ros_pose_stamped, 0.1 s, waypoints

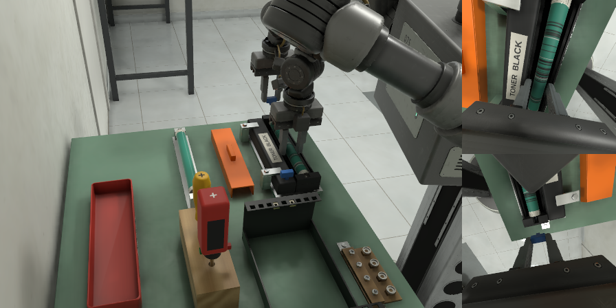R 401 -185 88, 0 0 -100, 97 23 0, 27. L 360 -16 43, 0 0 -100, -97 -23 0, 32. Base. Camera 521 810 646, -2 -80 -60, -100 0 3
right_pose: {position: {x: 0.4005, y: -0.1851, z: 0.0885}, orientation: {x: 0.619, y: 0.785, z: -0.001, w: 0.001}}
right_gripper: {position: 0.0266}
left_pose: {position: {x: 0.3598, y: -0.0156, z: 0.0432}, orientation: {x: -0.785, y: 0.619, z: 0.001, w: 0.002}}
left_gripper: {position: 0.0316}
base: {forward: 0.0000, left: 0.0000, turn_left: 0.000}

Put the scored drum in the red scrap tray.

right_pose: {position: {x: 0.4001, y: -0.1850, z: 0.0888}, orientation: {x: 0.619, y: 0.785, z: -0.001, w: 0.001}}
right_gripper: {position: 0.0000}
left_pose: {position: {x: 0.3599, y: -0.0160, z: 0.0409}, orientation: {x: -0.787, y: 0.617, z: 0.000, w: -0.002}}
base: {forward: -0.0003, left: 0.0000, turn_left: 0.000}
